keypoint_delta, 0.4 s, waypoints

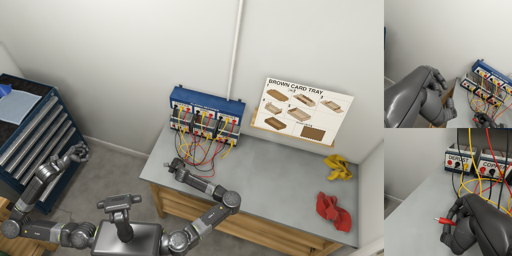R -147 1558 842, -51 85 15, 29 0 96, 1, tips 18 34 106, 19 57 108, 7 44 64, -10 41 57, -21 41 52. L -529 1231 746, 87 42 24, 27 0 -96, 10, tips 18 -29 107, 18 -64 108, 6 -43 74, -10 -41 65, -22 -39 59. Base. Camera 1602, -1 81 59, 100 1 0

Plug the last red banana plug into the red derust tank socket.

R504430481488480549493480537t501504498i501496498m500501499r499501498l500501499 L500499500501501495499501504t500500500i500500500m500500500r500500500l500501500
